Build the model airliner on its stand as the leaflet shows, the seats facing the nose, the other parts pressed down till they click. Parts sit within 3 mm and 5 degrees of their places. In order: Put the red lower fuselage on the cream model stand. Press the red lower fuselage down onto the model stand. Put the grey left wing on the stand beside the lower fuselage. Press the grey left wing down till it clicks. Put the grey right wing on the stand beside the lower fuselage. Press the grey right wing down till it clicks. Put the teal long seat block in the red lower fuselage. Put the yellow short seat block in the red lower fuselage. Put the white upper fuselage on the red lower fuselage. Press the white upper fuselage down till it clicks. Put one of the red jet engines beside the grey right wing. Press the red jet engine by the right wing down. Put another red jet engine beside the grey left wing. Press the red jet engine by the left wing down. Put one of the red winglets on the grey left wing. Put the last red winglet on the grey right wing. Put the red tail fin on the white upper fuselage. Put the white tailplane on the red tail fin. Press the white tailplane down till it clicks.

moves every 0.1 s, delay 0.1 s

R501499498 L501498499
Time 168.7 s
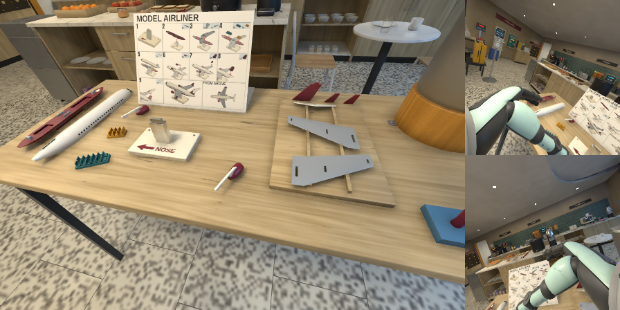C544 R511480302420530553548477585081t513490603i518589604m503590605e603498249 L392523287552537577583499445080t513510603i518411604m503411605e365573213 E510525

R501496498 L501496498e500495495
R501491497 L500492497e500489483
R500486495501500500500e499491500 L500486496501500500500e501479475
R500482495e499487499 L501481496e501472474
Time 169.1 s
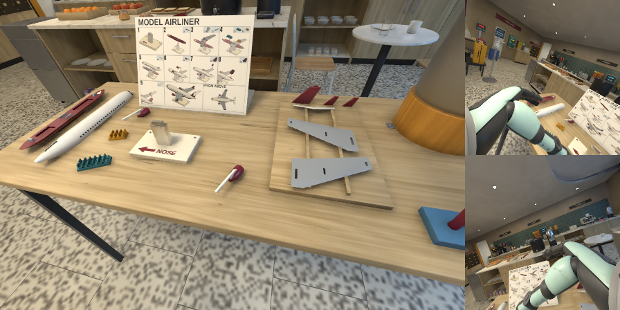C544 R511480302420530553548477585081t513490603i518589604m503590605e603499249 L392523288552537577583499445080t513510603i518411604m503411605e366572211 E510525

R501478496e499482496 L501478497e500467476
R501474497e499480496 L501475497e499463478
R501473499e498478495 L501473498501500500500e498461481
R501476499e499479494 L500476499e498467486
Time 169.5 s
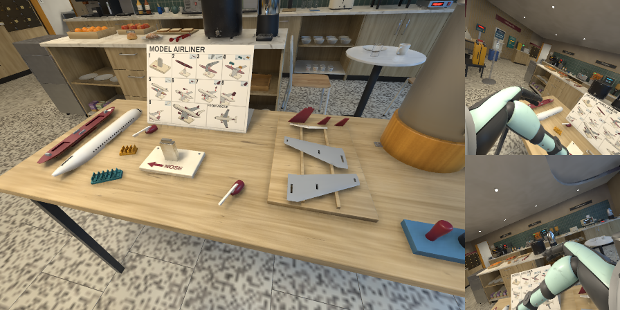C540 R512482309421530553548476585081t513490603i518589604m503590605e604502255 L393525295552536577583499444080t513510603i518411604m503411605e366567207 E510525

R501480499501500500500e499481495 L500479499e498471490
R501480500e500481495 L501479499e497471491
R501479499e499479494 L501478499e497470492
R501478498e499479494 L501478499e497470493
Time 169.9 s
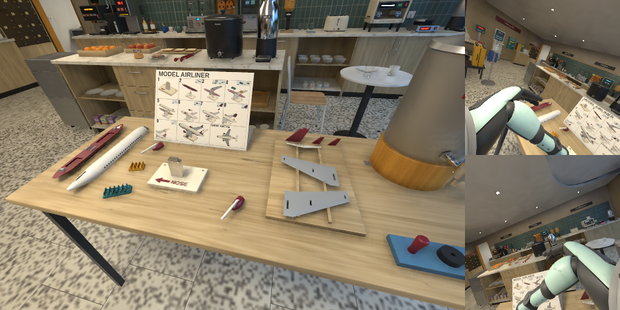C537 R513485316421529553548475584081t513490603i518589604m503590605e604505259 L394529303552536577583500444080t513510603i518411604m503411605e366566209 E510525

R502478499e499480495 L501478498e497470493
R502478500e499480495 L501478499e497470494
R501478500e498480496 L501478499e497470495
R501479499e498481496 L501478499e497471496
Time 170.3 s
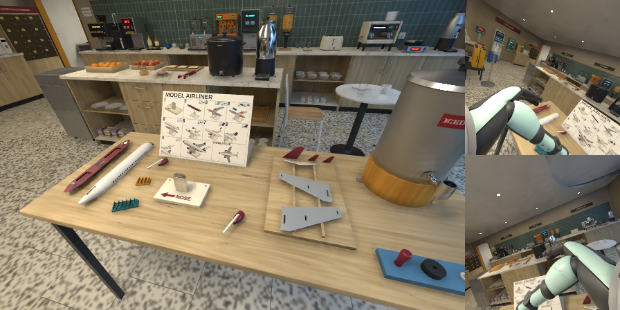C534 R515487323421529554548475584081t513490603i518589604m503590605e605508263 L395531310552536577583500444080t513510603i518411604m503411605e366565213 E510525

R501481499e499482496 L501479499e497474497
R501481500e499482496 L501480499e497475497
R502480500e499482496 L501480499e497474497
R502479499499500500500e498482497 L501479499e497474498
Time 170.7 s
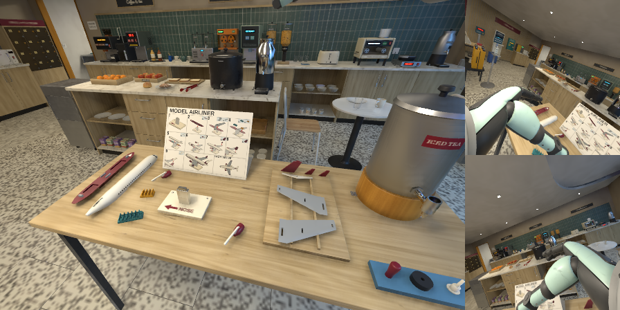C531 R516489329421529554548475584081t513490603i518589604m503590605e605510267 L396533315552536577583499444080t513510603i518411604m503411605e366564217 E510525

R501480499e498482497 L501480499499500500500e497475498
R501482499e499483498 L501481499e498476499
R502481500e499483498 L501480500e498476498
R502480500e499482498 L501479500e498475498
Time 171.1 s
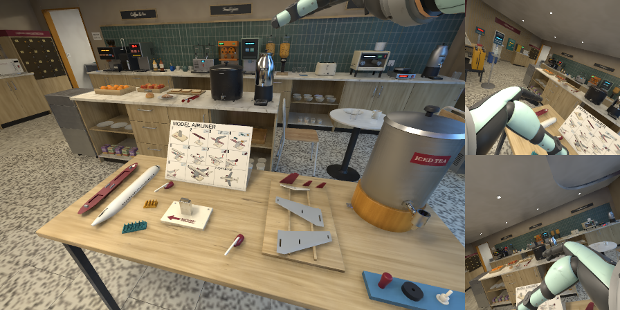C530 R517491333421530553548476584081t513490603i518589604m503590605e605513270 L397534319553537577583499444080t513510603i518411604m503411605e366564220 E510525

R501483500e499482498 L501482499e498477497
R501487500e500485498 L502486499e499481497
R501492499e501493500 L501491499e499488499
R502497500 L501496500
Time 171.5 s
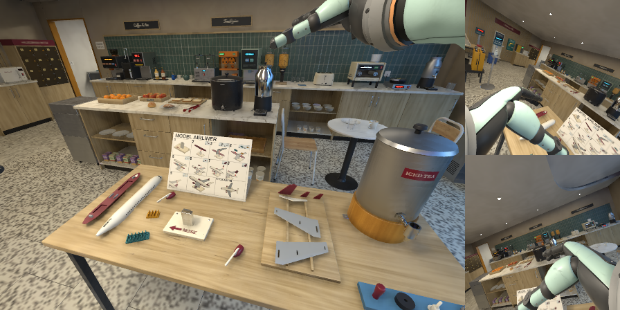C528 R517494337421530553548476584081t513490603i518589604m503590605e606515273 L398537324553537577583499444080t513510603i518411604m503411605e366564223 E510525

R501499500499500500500
hold
hold
hold
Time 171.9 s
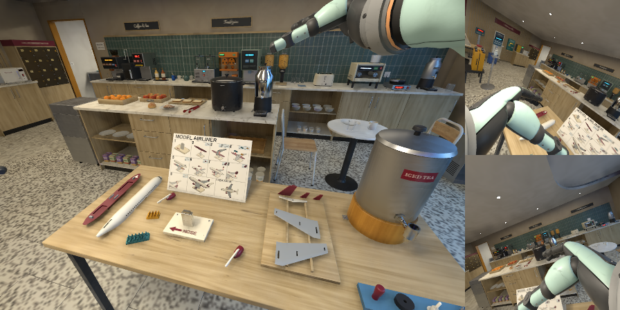C528 R517494338421530553548477585081t513490603i518589604m503590605e606515273 L398537324553537577583499444080t513510603i518411604m503411605e366563223 E510525

L495509502498502502500
L489522507496504503500
L488533512494506504500
L490541516493508505500
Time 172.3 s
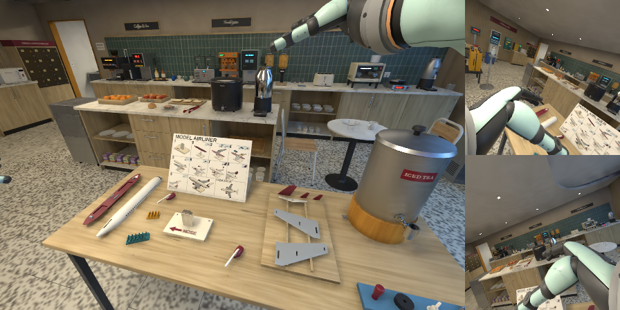C528 R517494338421530553548477585081t513490603i518589604m503590605e606515273 L395545327555542573580499440080t513510603i518411604m503411605e366565222 E510525

R501498499 L495545517493509505500
L502545517494511504500
L509545517495512505500
L515544517495513505500
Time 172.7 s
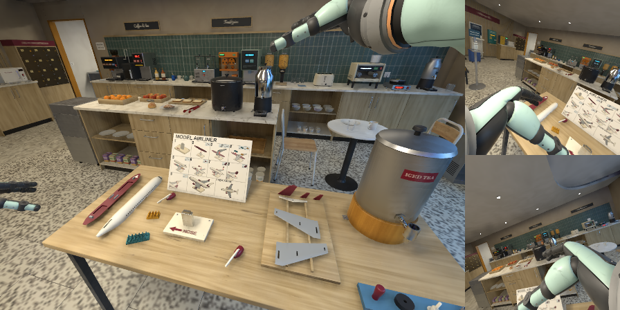C528 R517494338421530553548477585081t513490603i518589604m503590605e606515273 L395569335563553557568498427080t513510603i518411604m503411605e366571226 E510525

L520542517496514505500
L524540516497515505500
L529537515498516505500
L532534514499516506500
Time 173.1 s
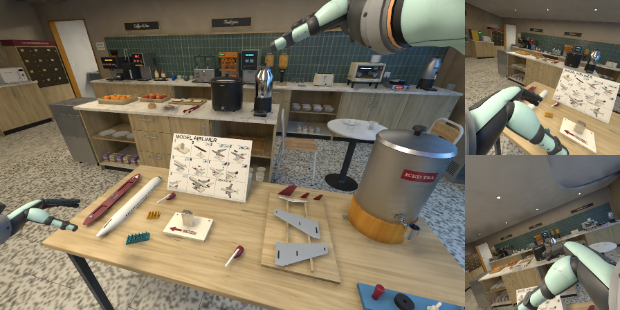C528 R517494338421530553548477585081t513490603i518589604m503590605e606515273 L403586342569560541552498415080t513510603i518411604m503411605e365573232 E510525

L530527510499514505500
L524519506499511503500e501505520
L514509502500506502500e501504511
hold
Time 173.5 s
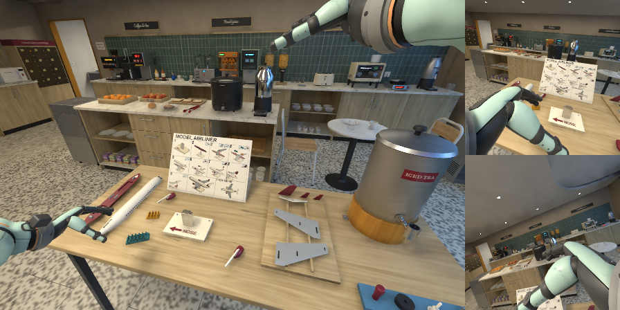C528 R517494337421530553548477585081t513490603i518589604m503590605e606514272 L415598346572564527535499406080t513510603i518411604m503411605e365574242 E510525

hold
L501497499
hold
hold
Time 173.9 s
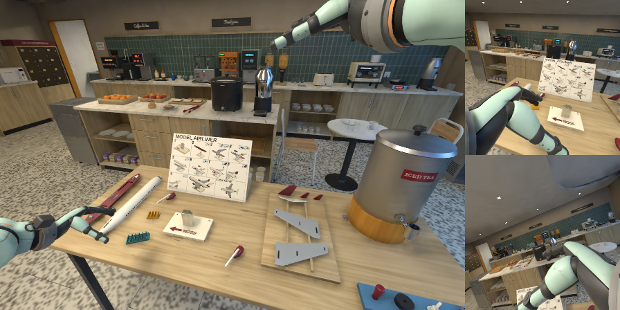C528 R517494337421530553548477585081t513490603i518589604m503590605e606514273 L415598346572565526535500406080t513510603i518411604m503411605e365574244 E510525

R500501499499499502500
R497506498496497506500
R493512497491493511500
R489519495485489517500e504516507
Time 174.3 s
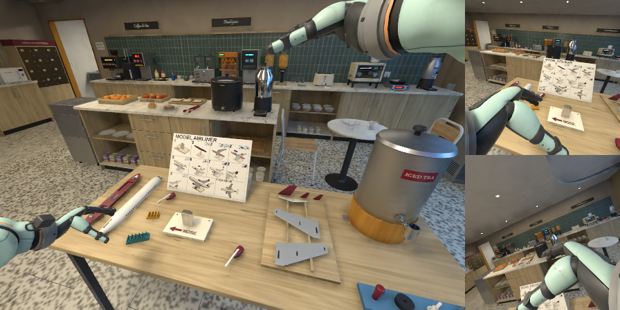C528 R516496337417528549546484587081t513490603i518589604m503590605e606516273 L415598346572565526535500406080t513510603i518411604m503411605e365574244 E510525

R487524493479486523500e505521508
R486526490472484530500e507529510
R487524487466482537500e508534509
R491520484460482543500e510543508
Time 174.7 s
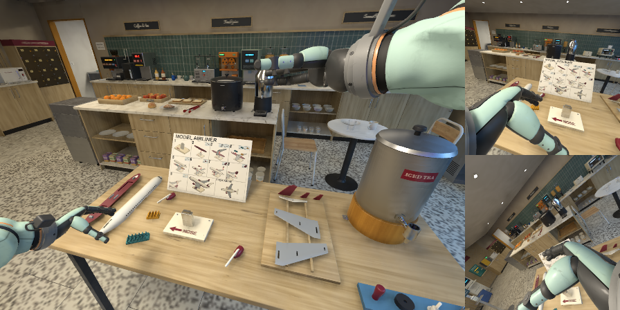C528 R508508332402498519516541590081t513490603i518589604m503590605e609529278 L415598346572565526535500406080t513510603i518411604m503411605e365574243 E510525

R498514483454482549500e511549505
R508507486448482555500e510554501
R521501492443482559500e510559496
R536498500439483563500e511561488
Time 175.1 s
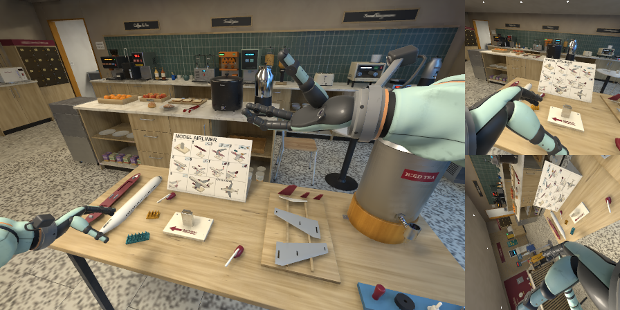C528 R512510327426437523444577532081t513490603i518589604m503590605e614552278 L415598346572565526535500406080t513510603i518411604m503411605e365574243 E510525

R552502510437483567500e508565482
R567510519437484570500
R579524525438485573500
R587540526441487576500e500563460
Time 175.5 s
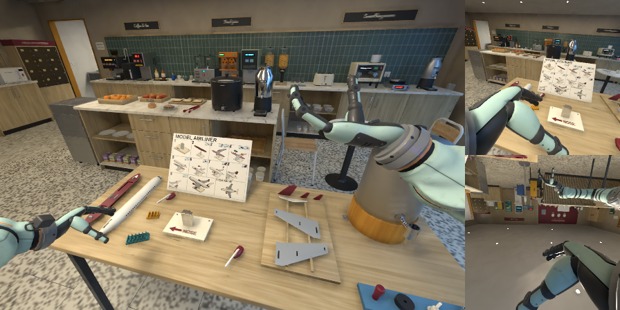C528 R537513336480437575403500474081t513490603i518589604m503590605e618572270 L415598346572565526535500406080t513510603i518411604m503411605e365574243 E510525

R590557523446491577500e498556453
R589573515451496577500e496550448
R584584503457501575500e493543445
R576590490462507571500e492535444
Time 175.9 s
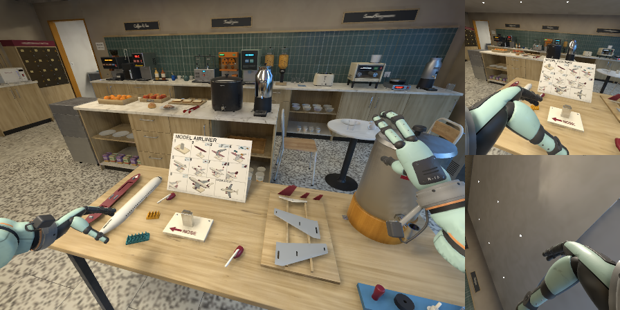C528 R576543346503510599472404510081t513490603i518589604m503590605e618595250 L415598346572565526535500406080t513510603i518411604m503411605e365574243 E510525

R565590478466511565500e490526446
R553587468471515559500e489519448
R542578462475517551500e489512452
R533567458478518543500e490508457
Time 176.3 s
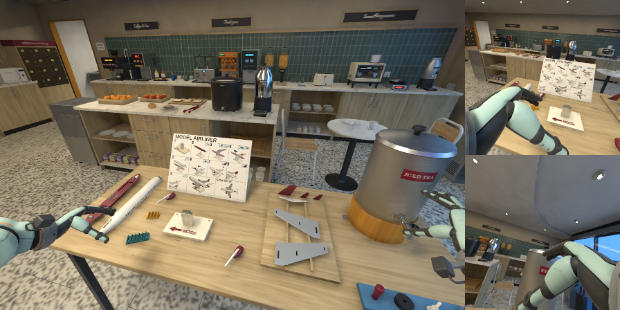C528 R604588333483554582568446549081t513490603i518589604m503590605e614608220 L415598346572565526535500406080t513510603i518411604m503411605e365574244 E510525

R524556459481517535500e491504464
R517544463485515528500e492501471
R511531470488512520500e494500478
R507520479492508513500e496499486
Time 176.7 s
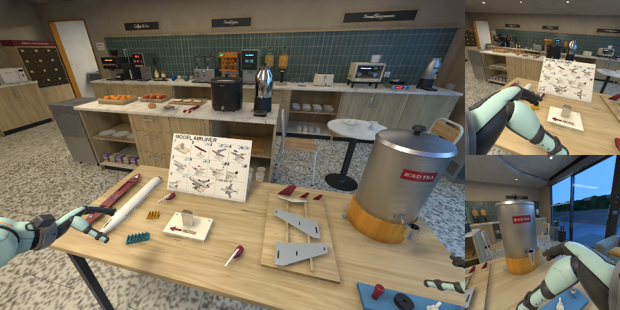C528 R612608317474563573592493539081t513490603i518589604m503590605e610609206 L415598346572565526535500406080t513510603i518411604m503411605e365574244 E510525

R504510489495505507500
R502503496
hold
hold
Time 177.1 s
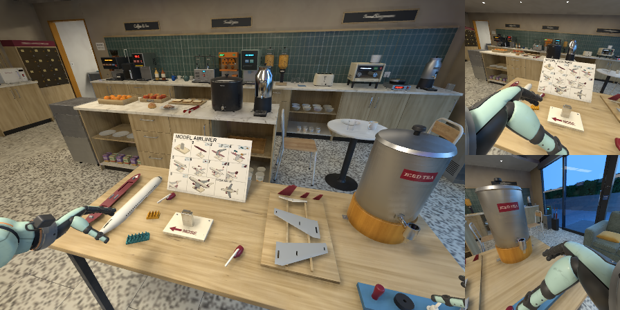C528 R613611314473564572594500535081t513490603i518589604m503590605e610609204 L415598346571565526535500406080t513510603i518411604m503411605e365574244 E510525

hold
hold
R500498499
R500497499
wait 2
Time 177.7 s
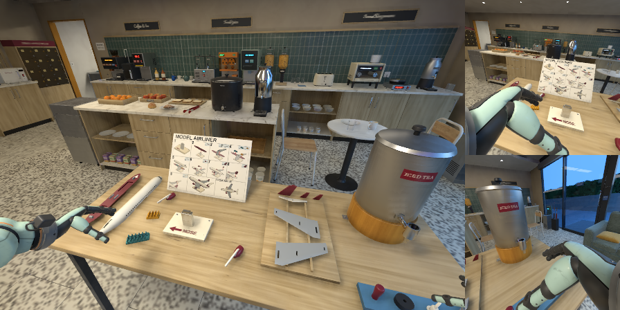C528 R613611314473565572594500535081t513490603i518589604m503590605e610608204 L415598346571565526535500406080t513510603i518411604m503411605e365574244 E510525

hold
B501503500
B504509499
B509516498
B513523498
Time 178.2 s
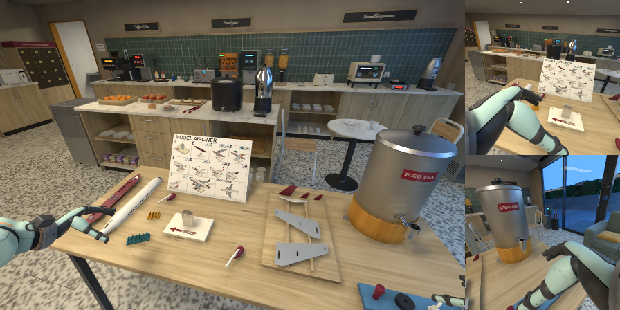C528 R612611314473564572594500535081t513490603i518589604m503590605e608608205 L415597347571565527535500406080t513510603i518411604m503411605e364574245 E510525

B516531497
B519538497
B523544496
B526549495
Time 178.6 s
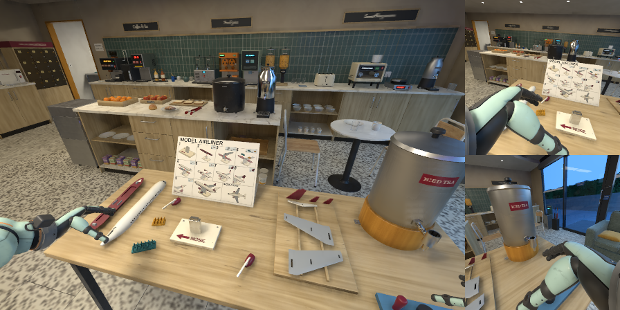C528 R612611314473564572594500535081t513490603i518589604m503590605e607608206 L415598346571565527535500406080t513510603i518411604m503411605e362574246 E510525

B527553495
B529556495
B531559495
B531560495
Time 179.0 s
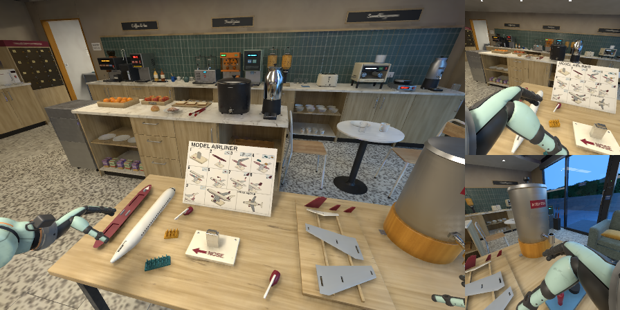C528 R613611314473564572594500535081t513490603i518589604m503590605e606608207 L415598346571565527535500406080t513510603i518411604m503411605e362574247 E510525

B531561494
B531560494
B531558495
B529556495
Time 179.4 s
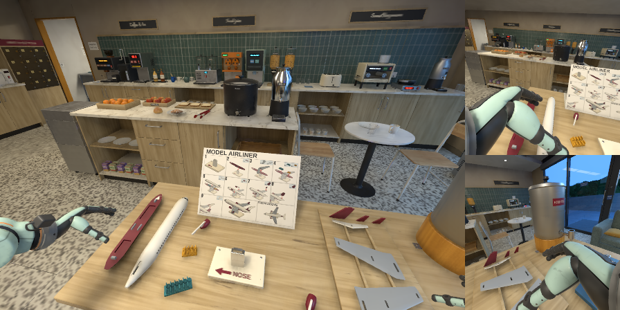C528 R613611314473565572594500535081t513490603i518589604m503590605e610608204 L415598346572565526535500406080t513510603i518411604m503411605e365574244 E510525

B527552495
B525548496
B522542496
B519536496
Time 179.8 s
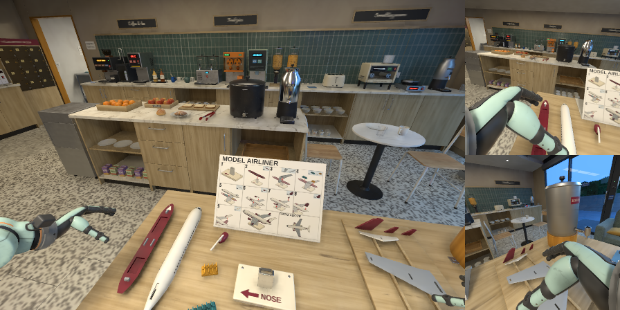C528 R613611313474565571594500535081t513490603i518589604m503590605e611608204 L415598346572565526535499406080t513510603i518411604m503411605e366574243 E510525

B515529497
B511522498
B508515499
B504507500
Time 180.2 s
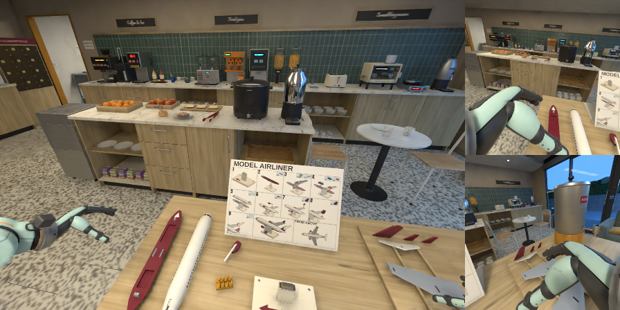C528 R614611313474565571594500535081t513490603i518589604m503590605e610608203 L416598346572565526535500406080t513510603i518411604m503411605e366574243 E510525

hold
hold
hold
hold
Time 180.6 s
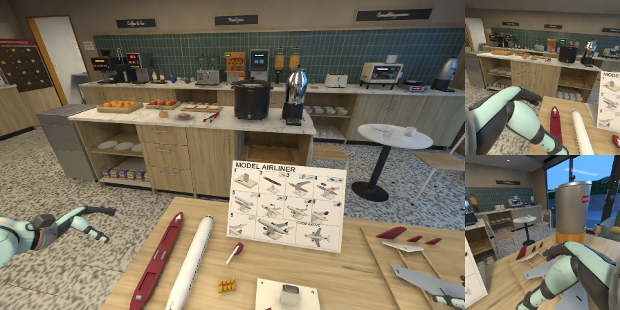C528 R613611313473565572594500535081t513490603i518589604m503590605e610608204 L415598346571565526535500406080t513510603i518411604m503411605e365574244 E510525

hold
hold
hold
hold
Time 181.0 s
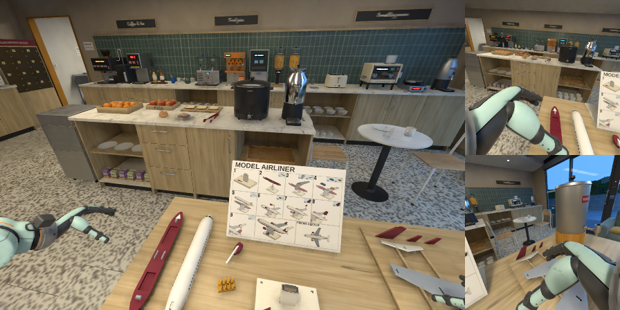C528 R613611314473565572594500535081t513490603i518589604m503590605e610608204 L415598346572565526535500406080t513510603i518411604m503411605e365574244 E510525

hold
E493512
E479535
E466558
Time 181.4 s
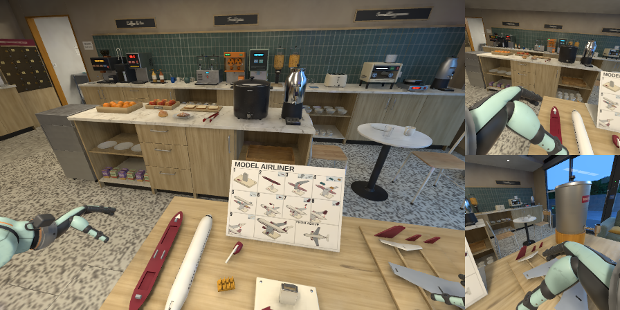C529 R612611314473565571594500535081t513490603i518589604m503590605e610608205 L414598346571565527536500407080t513510603i518411604m503411605e365574243 E510526

E462565
E471549
hold
hold
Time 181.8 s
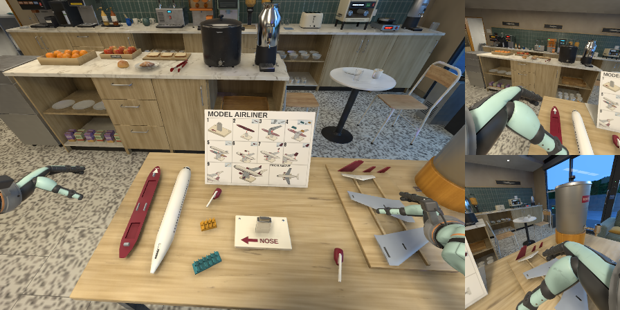C543 R599607332463565567588500548081t513490603i518589604m503590605e613604224 L399594335567565537548500413080t513510603i518411604m503411605e365570227 E501540

hold
hold
hold
hold
L501498502499504502500t500499501i500501501m500502500
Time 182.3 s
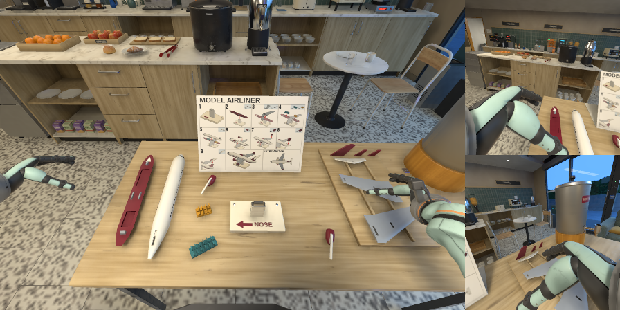C545 R597606335462565566586500550081t513490603i518589604m503590605e613604227 L397593333566565538550500414080t513510603i518411604m503411605e365569224 E500542

L503498505498509503500t500495501i500505501m500505500
L504502507498513505500t500496501i500505501
L504505509498516506500t500493501i500503500m500505500
L505508510498517507500i500500499m500505500
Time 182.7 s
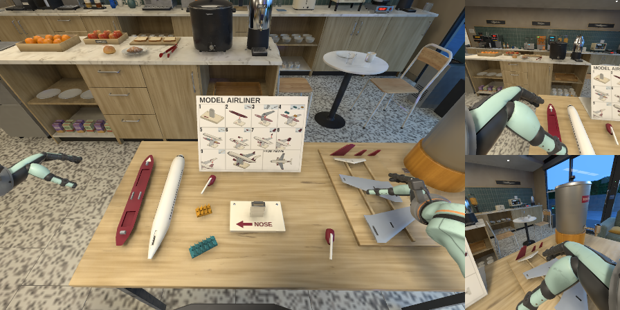C545 R597606335462565566586500550081t513490603i518589604m503590605e613604227 L398595336567570526536500407077t513506604i518419607m503415605e364566229 E500542

L506509510498517507500i500498499m500505500
L505510510499516507500
L505510510499516507500i500497498
L506510509499516507500i500496498
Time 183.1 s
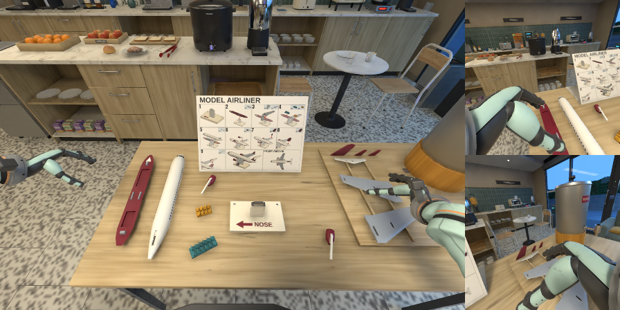C545 R597606335462565566586500550081t513490603i518589604m503590605e613604227 L400600340564577507511500401068t513501605i517421607m504420605e364569239 E500542

L506510509500516507500t500491501i500498500m500503500
L506511509501516507500t500499500i500494498m499500500
L505511509502517508500i500497498m500499500
L505511508502517508500t500504499i500499499
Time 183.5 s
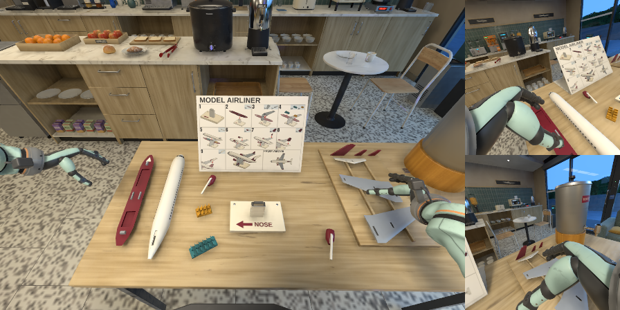C545 R597606335462565566586500550081t513490603i518589604m503590605e613604226 L402606344553584490482500402067t513499605i517418606m503421605e367575253 E500542

L506511507502516507500t500501500i500502500m501500500
L506511507502516507500t500486501i500508502m500505500
L506511507503516507500t500501500i500502500m499500500
L505511507503516507500m500499500
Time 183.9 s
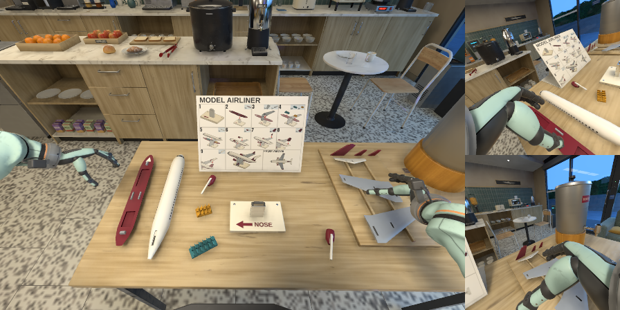C545 R597606335462565566586500550081t513490603i518589604m503590605e613604226 L404612347542589482460500408059t513494606i517422607m504423605e370578261 E500542

L505512507503516506500
L506512506504516506500
L506512506505516506500
L505512506505517506500
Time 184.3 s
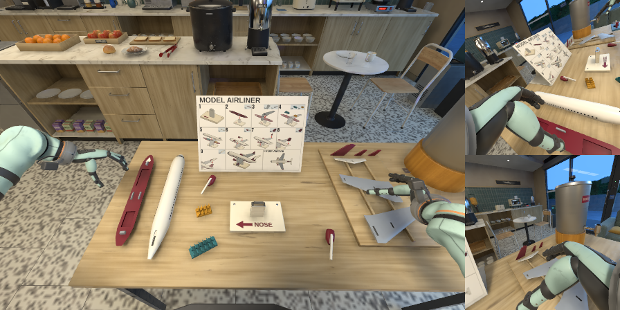C545 R597606335462565566586500550081t513490603i518589604m503590605e613604226 L406618350528593478438500421067t513501605i517420606m504421605e375581270 E500542

L505512506505517506500
L505512505506516505500
L504513504506516504500
L504513504506516504500
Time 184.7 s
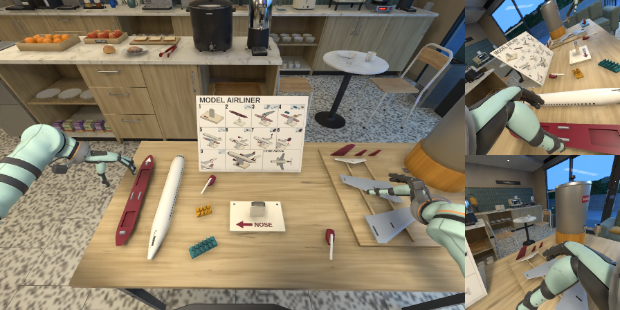C545 R597606335462565566586500550081t513490603i518589604m503590605e613604226 L408625354514597480418500443068t513501605i517420606m504421605e382584278 E500542

L504513505506516504500
L504513504506517504500
L504513503507517503500
L503512502507516503500
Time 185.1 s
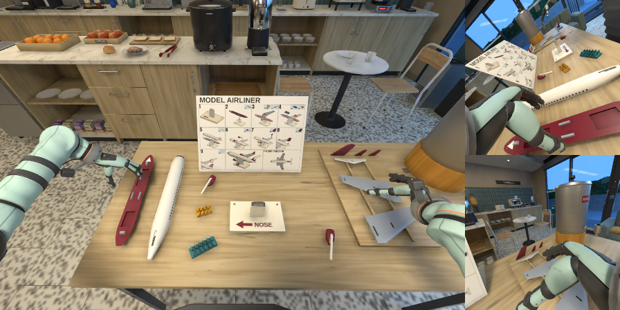C545 R597606335462565566586500550081t513490603i518589604m503590605e613604226 L409632356505599488406501466068t513501605i517420606m504421605e388586284 E500542

L502512501507516503500
L502511500507515501500
L501508500506513501500
L501506500504510501500
